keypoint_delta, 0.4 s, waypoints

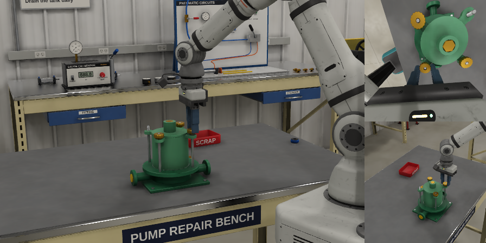R 24 369 1488, 1 100 1, -32 0 95, 28. Camera 544, -1 23 97, 100 2 0

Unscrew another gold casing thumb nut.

R497499499518500534475500464
